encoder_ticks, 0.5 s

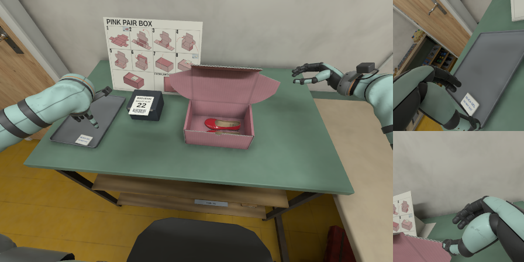R joints 32 52 -8 91 105 -53 54, 585 -257 1077, 15 90 -40, 99 -16 0, 30, tips 13 18 104, 18 60 105, 3 61 105. L joints 31 70 -30 116 89 -136 156, 437 417 960, 0 1 -100, -37 -93 -1, 60, tips 12 -3 105, 17 -76 106, 3 -75 105. Torso joints 289. Base. Head 6 50. Camera 110 8 1408, 58 6 -81, 10 -100 -1
2410,2634,1956,3082,3239,1441,2668,30,13,18,104,18,60,105,3,61,105,2406,2846,1711,3366,3056,503,3821,60,12,-3,105,17,-76,106,3,-75,105,289,0,0,2048,2112,2613

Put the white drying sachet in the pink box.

2410,2635,1956,3081,3239,1441,2669,30,13,18,104,18,60,105,3,60,105,2343,2894,1744,3306,3036,552,3843,61,12,-3,105,17,-76,105,3,-76,105,289,0,0,2048,2112,2613
